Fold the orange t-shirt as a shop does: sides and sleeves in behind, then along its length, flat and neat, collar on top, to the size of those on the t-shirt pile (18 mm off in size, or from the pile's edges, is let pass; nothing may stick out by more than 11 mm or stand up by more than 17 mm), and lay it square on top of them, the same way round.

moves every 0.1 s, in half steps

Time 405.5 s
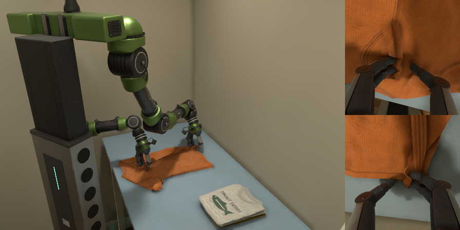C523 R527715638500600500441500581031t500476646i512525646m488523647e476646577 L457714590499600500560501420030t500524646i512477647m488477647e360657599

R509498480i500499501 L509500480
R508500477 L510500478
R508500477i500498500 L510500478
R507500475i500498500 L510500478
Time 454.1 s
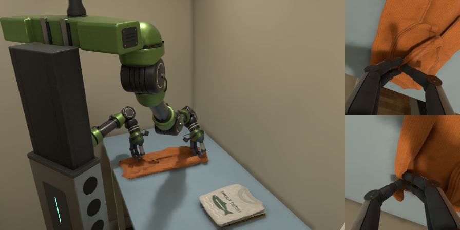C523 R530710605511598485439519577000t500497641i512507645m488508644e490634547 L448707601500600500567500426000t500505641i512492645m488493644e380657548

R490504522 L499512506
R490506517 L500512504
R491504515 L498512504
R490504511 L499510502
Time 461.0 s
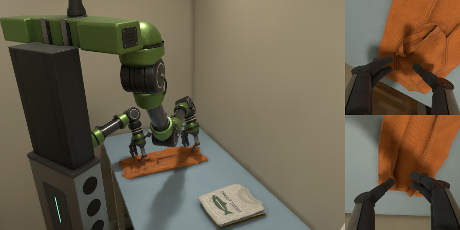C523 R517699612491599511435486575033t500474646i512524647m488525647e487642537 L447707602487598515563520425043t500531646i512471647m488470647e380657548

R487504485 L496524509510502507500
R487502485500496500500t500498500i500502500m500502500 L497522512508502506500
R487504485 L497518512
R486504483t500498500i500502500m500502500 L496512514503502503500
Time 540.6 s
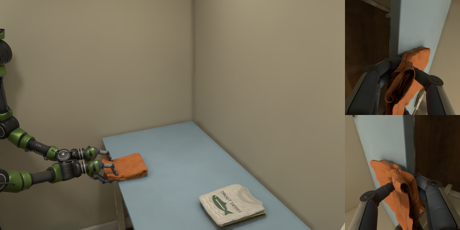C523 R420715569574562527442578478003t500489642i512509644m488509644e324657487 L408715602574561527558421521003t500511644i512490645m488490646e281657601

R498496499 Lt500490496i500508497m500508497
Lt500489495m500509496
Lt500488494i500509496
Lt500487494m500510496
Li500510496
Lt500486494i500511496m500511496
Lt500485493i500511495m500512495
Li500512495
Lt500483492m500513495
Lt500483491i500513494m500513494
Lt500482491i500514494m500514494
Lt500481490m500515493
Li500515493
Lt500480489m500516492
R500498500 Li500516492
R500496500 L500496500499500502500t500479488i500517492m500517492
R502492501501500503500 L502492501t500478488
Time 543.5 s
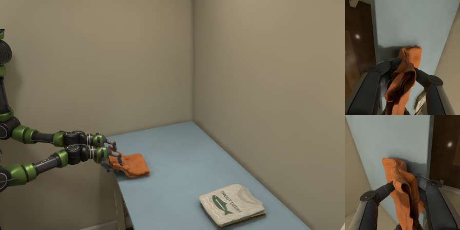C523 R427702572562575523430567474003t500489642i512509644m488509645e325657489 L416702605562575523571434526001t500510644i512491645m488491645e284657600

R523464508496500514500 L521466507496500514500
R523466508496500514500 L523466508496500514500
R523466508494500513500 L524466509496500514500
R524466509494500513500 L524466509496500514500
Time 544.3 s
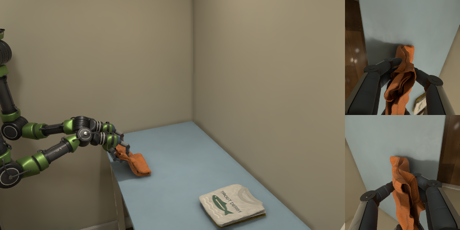C523 R436691575550585519420553471003t500489642i512509644m488509645e333657498 L424691608549585518580448529001t500509643i512491645m488491646e295657598

R524468509496500514500 L524466509496500514500
R524468509496500514500 L526466510496500514500
R524466509494500513500m500483492 L524468509496500514500i500519491
R524468509494500513500 L524468509494500513500
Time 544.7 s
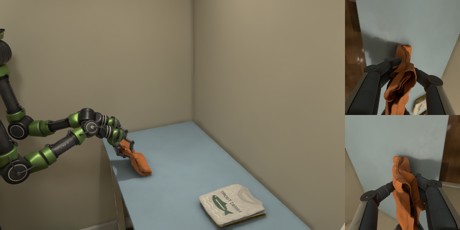C523 R440685577543589516416546470003t500490642i512509644m488510645e338656503 L429686609542589516584455530001t500509643i512491645m488491646e304657598

R524468509494500513500 L524470509494500513500
R524470509496500514500 L524470509494500513500
R524470509496500514500 L524470509496500514500
R524470509496500514500 L526470510496500514500
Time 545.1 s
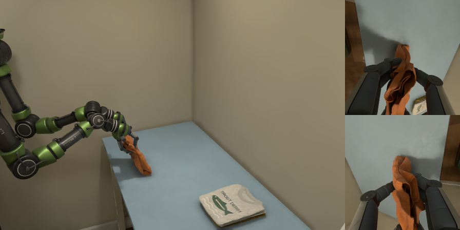C523 R445681579536592514413538468003t500490642i512509645m488510645e345655509 L433681611535593513587463532001t500509643i512491646m488491646e312655598

R526470510494500513500 L526470510496500514500
R524470509494500513500 L526470510494500513500
R524470509494500513500 L524470509494500513500
R523470508494500513500 L522470510494500513500
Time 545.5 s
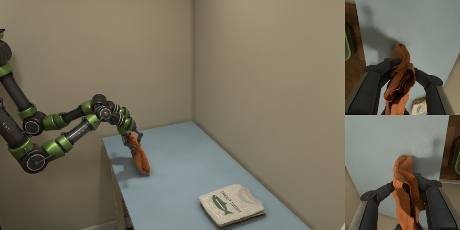C523 R449676580528595511410530467003t500490642i512509645m488510645e353652514 L438676613528596510590470533001t500509643i512491646m488491646e322652599

R521470507496500514500 L521470507496500514500
R519470507497500512500 L518470508497500512500
R517468506497500512500 L517470506497500512500
R514468504496500509500 L513470506496500509500
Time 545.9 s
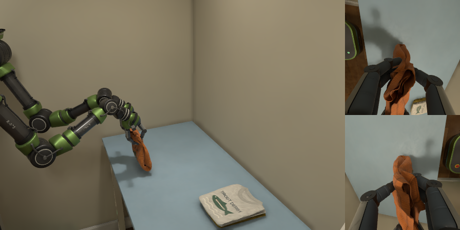C523 R453671581521597509409523467003t500490642i512510645m488510645e359649519 L441672614521597508592478533001t500509643i512491646m488491646e330649600

R511468505496500509500 L512468503496500509500
R509468504496500509500 L510468502496500509500
R510466502496500509500 L507466503498500510500
R508466502496500509500 L507466503496500509500
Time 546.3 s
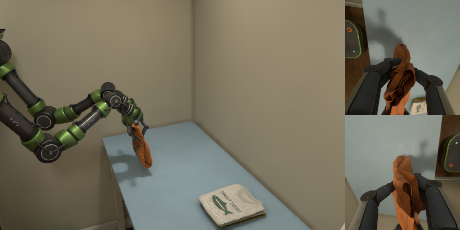C523 R454667582517598506408518466003t500490642i512510645m488510645e365646523 L443667614516599506593483533001t500509643i512491646m488491646e336646601

R507466503496500509500 L507466503496500509500
R505468503498500508500 L507468503497500507500
R504468502498500508500 L505468503498500508500
R502470501 L502472501
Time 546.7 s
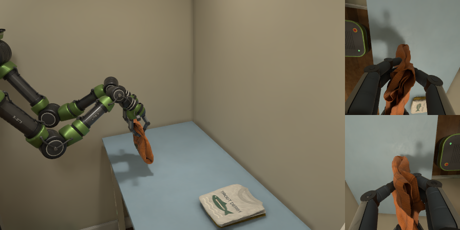C523 R456661583511599505407512466002t500490642i512510645m488510645e369643525 L444661615510599504593489534001t500509643i512491646m488491646e342643602

R502472501497500505500 L503472499497500505500
R500478500 L500478500
R500482500498500504500 L500482500498500504500
R498488499 L500486500
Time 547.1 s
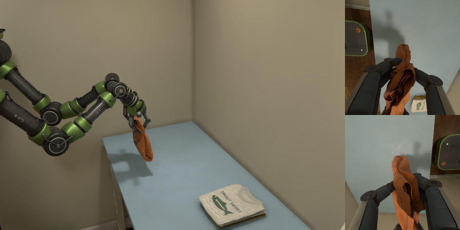C523 R456658583509600504407510466002t500490642i512510645m488510645e372641527 L445658615508600503594491534001t500509643i512491646m488491646e345641602

R498490499 L498490499
hold
L496496498
hold
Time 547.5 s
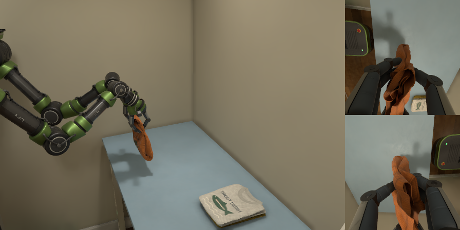C523 R456657583508600504406509466002t500490642i512510645m488510645e372640528 L445657615508600503594492534001t500509643i512491646m488491646e346640602

hold
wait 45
B501497500
B503490500
B505481500
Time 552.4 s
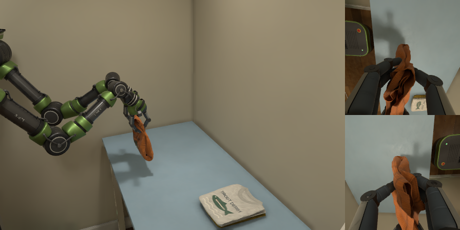C523 R457657582509600503406509466002t500490642i512510645m488510645e373640526 L445657615508600503594491534001t500509643i512491646m488491646e347640601

B508473500
B510465500
B512458500
B514451500
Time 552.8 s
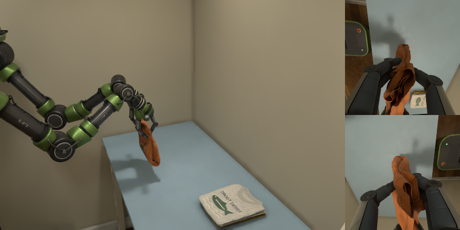C523 R467657568508600504406509466002t500490642i512510645m488510645e382640514 L456657600508600503594492534001t500509643i512491646m488491646e355640589

B516445499
B517440499
R500498496 B518437500
B519434500
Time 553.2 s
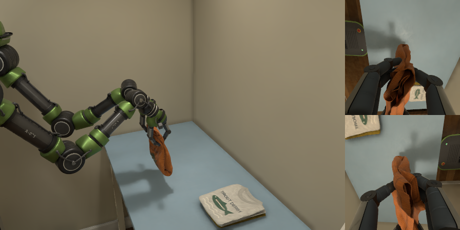C523 R483657546508600504406509466002t500490642i512510645m488510645e397640493 L471657578508600503594491534001t500509643i512491646m488491646e370640568

B520432500
B520431500
B520431500
B519432499
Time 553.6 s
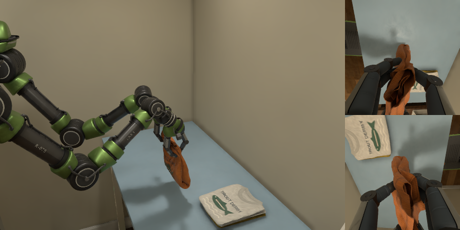C523 R501657521508600504406509466002t500490642i512510645m488510645e415640469 L489657553508600503594492534001t500509643i512491646m488491646e388640543

B519435499
B518438500
B517442500
B515448500
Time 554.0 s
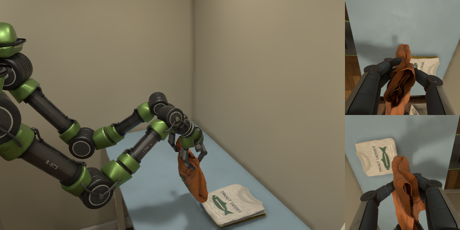C523 R517657498508600504406509466002t500490642i512510645m488510645e431640446 L505657531508600503594492533001t500509643i512491646m488491646e404640521

B513454500
B511461500
B509468500
B507476500
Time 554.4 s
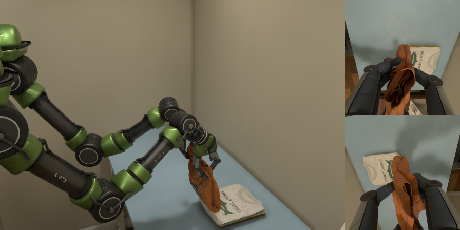C523 R527657485508600504406509466002t500490642i512510645m488510645e442640432 L515657517508600504594492533001t500509643i512491646m488491646e415640506

B505484500
B502493500
hold
hold
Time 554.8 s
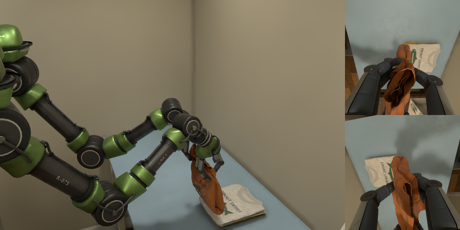C523 R528657483508600504406509466002t500490642i512510645m488510645e444640428 L517657515508600503594492533001t500509643i512491646m488491646e417640503

hold
hold
hold
hold
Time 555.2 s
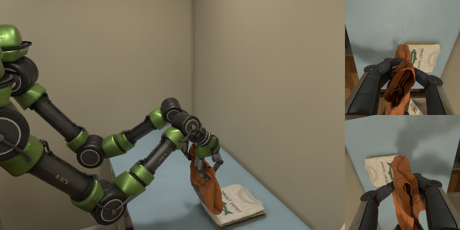C523 R528657483508600504406509466002t500490642i512510645m488510645e444640428 L516657516508600503594492533001t500509643i512491646m488491646e417640503

hold
hold
hold
hold
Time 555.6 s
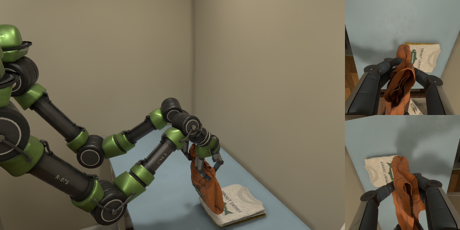C523 R528657483508600504406509466002t500490642i512510645m488510645e444640428 L516657516508600503594491533001t500509643i512491646m488491646e417640503

hold
hold
hold
hold
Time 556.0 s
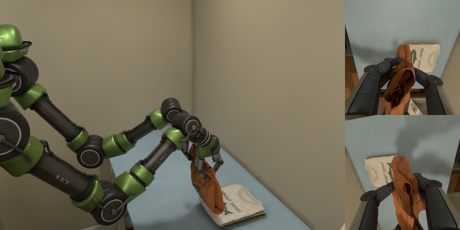C523 R528657483508600504406509466002t500490642i512510645m488510645e444640428 L517657516508600503594492534001t500509643i512491646m488491646e417640503

R495498497 L495498497 B501500500
R493498497 L493498497 B502500500
R491498496 L491498496 B504501500
R490498493 L490498493 B505501500
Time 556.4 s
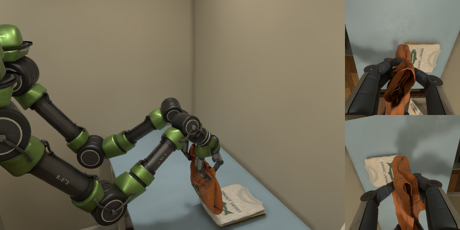C523 R528657483508600504406509466002t500490642i512510645m488510645e444641428 L516657516508600503594491533001t500509643i512491646m488491646e418641503

R488498492 L488498492 B506501500
R485500491 L485498491 B507501499
R481498489 L481498489 B508502499
R479498488 L479498488 B509502500
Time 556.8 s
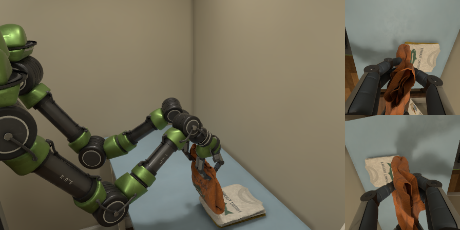C523 R529657483508600504406509466002t500490642i512510645m488510645e445642428 L517657516508600503594491533001t500509643i512491646m488491646e419642504

R476498489 L475498488 B510502500
R473500487 L474500486 B511502500
R472498485 L472500485 B511503499
R473498483 L473498483 B512503499
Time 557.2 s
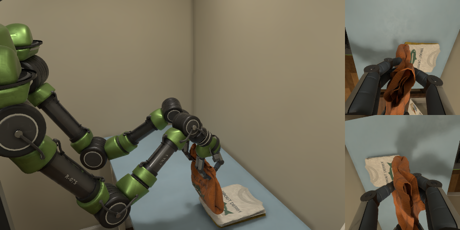C523 R529657483508600504406509466002t500490642i512510645m488510645e446644429 L517657516508600503594491533001t500509643i512491646m488491646e419644505

R469498481 L468498483 B513503499
R468498483 L466498482 B514502500
R466500482 L466498482 B515503500
R465500480 L465500480 B515503500
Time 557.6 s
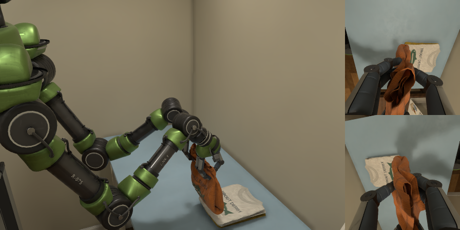C523 R529657483509600504406509466002t500490642i512510645m488510645e448646430 L517657516508600503594491533001t500509643i512491646m488491646e421646507

R465498480 L465498480 B516503499
R461498480 L462500478 B516503499
R462498478 L462498478 B517504499
R462500478 L462498478 B517504500
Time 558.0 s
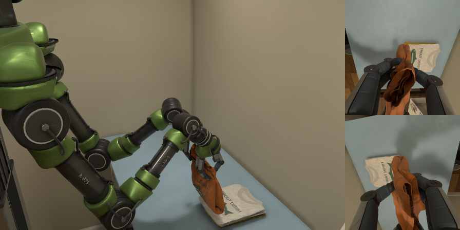C523 R529657483509600504406509467002t500490642i512510645m488510645e449649430 L517657516508600503594491533001t500509643i512491646m488491646e422648510

R462498478 L459498479 B517503500
R460498477 L460498477 B517503499
R460498477 L460500477 B517503499
R460498477500498500500 L460498477500498500500 B517504499
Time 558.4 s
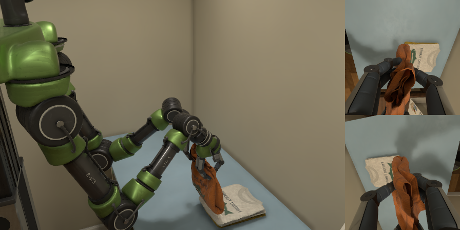C523 R529657483509600504406509467002t500490642i512510645m488510645e451651431 L517657516508600503594491533001t500509643i512491646m488491646e424650512

R462498478 L460500477 B517504500
R459498479 L461498480 B517504500
R461498480 L461498480 B517503500
R461500480 L462498478 B516503499
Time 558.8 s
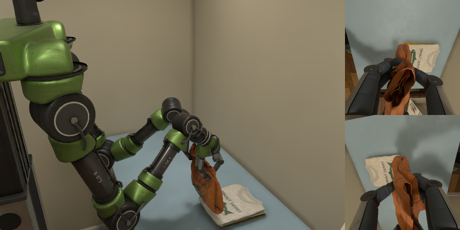C523 R529657483509600504406510466002t500490642i512510645m488510645e453653431 L517657516508600503594491534001t500509643i512491646m488491646e425652515

R464500479 L463498476 B516503499
R464500479 L464498479 B515503499
R465498480 L465498481 B515503499
R467498480 L465500481 B514503499
